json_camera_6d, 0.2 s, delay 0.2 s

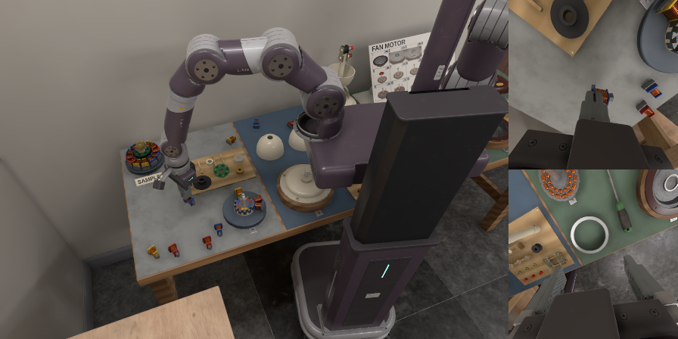R 681 -220 1162, 3 68 73, 100 -8 3, 94. L -220 78 1126, 2 68 73, 74 48 -47, 2. Base. Camera 967, -3 -68 -73
{"right": {"position": [0.681, -0.220, 1.162], "rotation": [-0.080, -0.727, 0.682, 0.996, -0.079, 0.032], "gripper": 0.094}, "left": {"position": [-0.220, 0.078, 1.126], "rotation": [0.673, -0.553, 0.492, 0.739, 0.482, -0.470], "gripper": 0.002}, "base": [0.000, 0.000, 0.000]}

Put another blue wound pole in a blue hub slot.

{"right": {"position": [0.681, -0.220, 1.162], "rotation": [-0.080, -0.727, 0.682, 0.996, -0.078, 0.034], "gripper": 0.094}, "left": {"position": [-0.126, 0.072, 1.130], "rotation": [0.310, -0.703, 0.640, 0.950, 0.210, -0.230], "gripper": 0.000}, "base": [0.000, 0.000, 0.000]}
